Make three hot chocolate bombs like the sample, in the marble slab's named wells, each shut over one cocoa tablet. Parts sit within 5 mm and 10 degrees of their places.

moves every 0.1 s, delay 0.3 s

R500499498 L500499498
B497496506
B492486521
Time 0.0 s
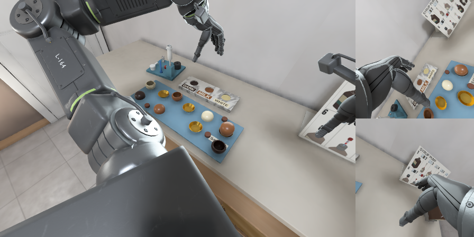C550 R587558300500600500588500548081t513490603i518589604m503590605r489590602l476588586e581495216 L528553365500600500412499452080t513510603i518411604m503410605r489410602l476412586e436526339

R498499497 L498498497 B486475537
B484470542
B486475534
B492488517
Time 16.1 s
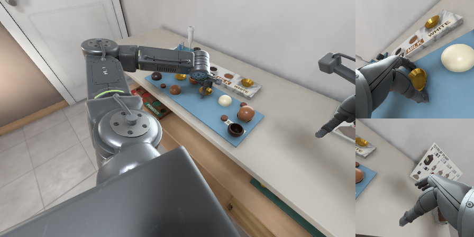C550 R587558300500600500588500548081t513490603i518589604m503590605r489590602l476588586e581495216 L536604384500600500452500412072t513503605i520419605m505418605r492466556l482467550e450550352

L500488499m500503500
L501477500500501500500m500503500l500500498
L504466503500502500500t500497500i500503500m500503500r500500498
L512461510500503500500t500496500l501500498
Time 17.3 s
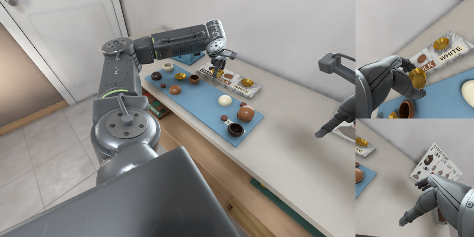C550 R587558300500600500588500548081t513490603i518589604m503590605r489590602l476588586e581495216 L550587397500600499445499417050t513492605i520429605m505429605r492466551l483467546e464552358

L530507527
L520508517502502499500
L510505509
hold
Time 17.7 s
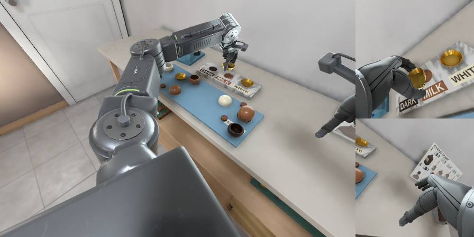C550 R587558300500600500588500548081t513490603i518589604m503590605r489590602l476588586e581495216 L565588411499600499439498421050t513492605i520429605m505429605r492466551l483467546e483553360

hold
L500500499
hold
L500501498
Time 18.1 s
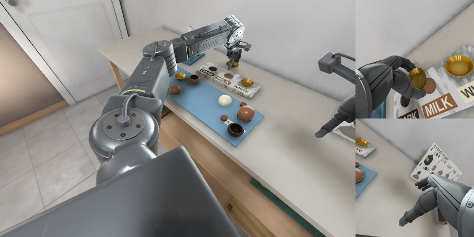C550 R587558300500600500588500548081t513490603i518589604m503590605r489590602l476588586e581495216 L570590416500600500438500422049t513491605i520429605m505429605r492466551l483467546e490554360

L499510497t501495500i499503500m500502500
L499520496
L499526497
L499525498
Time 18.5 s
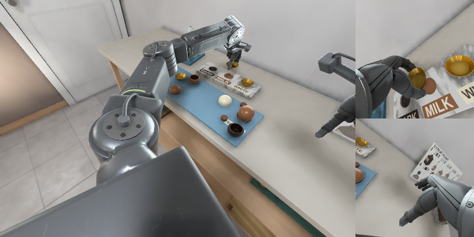C550 R587558300500600500588500548081t513490603i518589604m503590605r489590602l476588586e581495216 L570590416500600500438500422049t513491605i520429605m505430605r492466551l483467546e490554360

L499520498
L499515498t500497500i500502500
L499508498
Lt500498500i500501500l500500501
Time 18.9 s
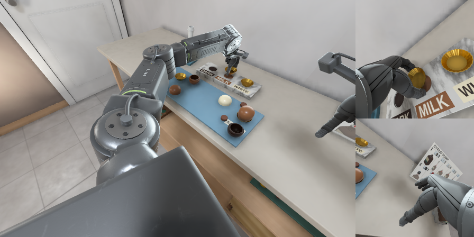C550 R587558300500600500588500548081t513490603i518589604m503590605r489590602l476588586e581495216 L570598415500600500437500422048t513491605i520429605m505430605r492466551l483467546e489557359

Lr500500501
hold
Ll500500501
hold
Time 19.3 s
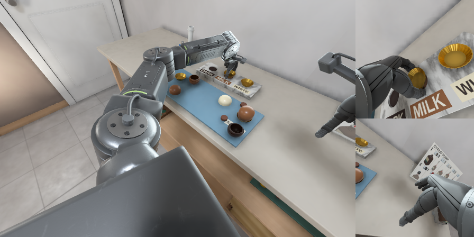C550 R587558300500600500588500548081t513490603i518589604m503590605r489590602l476588586e581495216 L570602415500600500438500422049t513491605i520429605m505430605r492466551l482467546e489558359

Lt500499500i500501500m500501500
Lt500499500i500501500m500500501l500500499
Lt500501500i500499500m500499500
Lt500502500i500498500m500498500
Lt500503500i500497500m500497500
Lt500503500i500497500m500496500
L500500499t500510500i500492500m500489500r500500501l500500501
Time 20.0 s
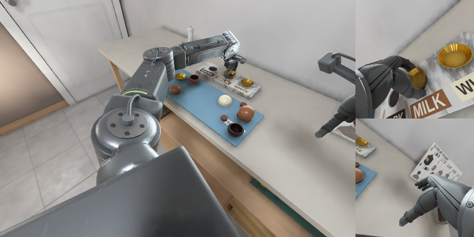C550 R587558300500600500588500548081t513490603i518589604m503590605r489590602l476588586e581495216 L570602415500600500438500422050t513492605i520429605m505430605r492466552l482467547e489558360

Lt500514499i500491500m500486499r500500502
Lt499514499m500486499
Lt499505499m500490499r500500502l500500501
Lt500499500l500500502
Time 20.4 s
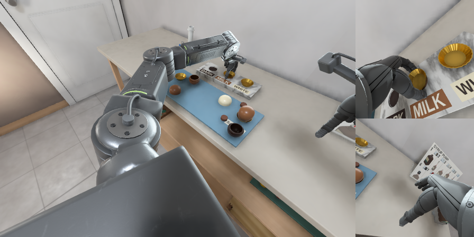C550 R587558300500600500588500548081t513490603i518589604m503590605r489590602l476588586e581495216 L570602415500600500438500422062t513498605i520422605m505423605r492466553l482467547e489558360

Lt500497501i500501500m500499500
Lt500494501i500502500m500506501r500500499
Lm500507501r499500498l501500499
L499495499l500500498
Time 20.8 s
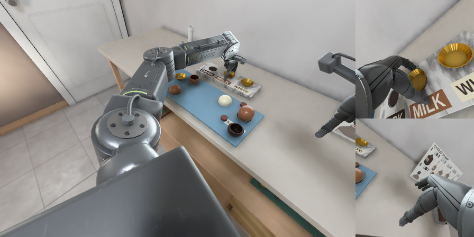C550 R587558300500600500588500548081t513490603i518589604m503590605r489590602l476588586e581495216 L570602415500600500438500422079t513506604i520418605m505411604r492466555l482467549e489559359

L499489499i500501501r500500498
L494479499i500500501m500503500l500500498
L486470498500501500500t500504500i500498500m500499500r500500502l501501502
L471468498500503500500m500499500r500500502
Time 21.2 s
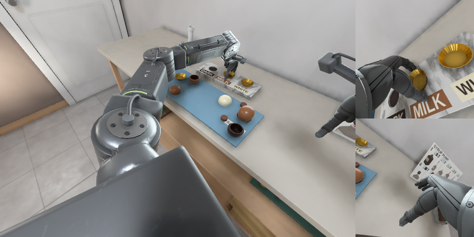C550 R587558300500600500588500548081t513490603i518589604m503590605r489590602l476588586e581495216 L570602415500600500438500422069t513501605i520420605m505417605r491466553l482467548e489558359

L454473498500504500500
L441483498500505500500r500500501
L433491497500505501500r500500501
L431495497500505500500
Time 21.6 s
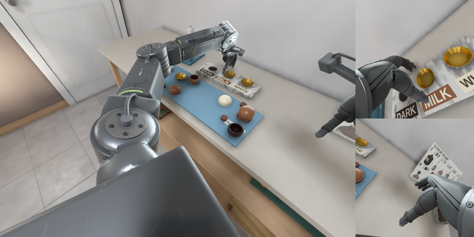C550 R587558300500600500588500548081t513490603i518589604m503590605r489590602l476588586e581495216 L564593415500600500436500423074t512504605i520418606m505417605r492466554l482468549e485556360

L430498497499505501500
L430499497499505500500
L430500498499505500500
L432504498500505500500
